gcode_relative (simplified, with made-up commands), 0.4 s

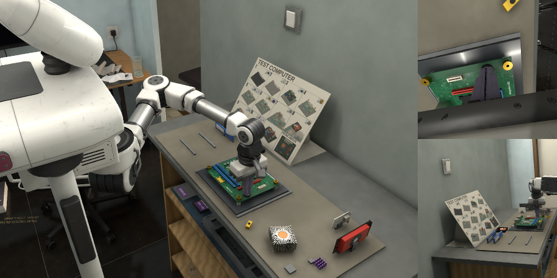R 626 -73 56, 1 0 -100, -100 -2 -1, 1. Base. Camera 84 -765 827, 42 72 -55, 86 -50 0

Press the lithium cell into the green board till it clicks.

G91 G1 X1.0 Y0.1 Z14.0 A-0.1 B-0.1 C0.0 S5.4
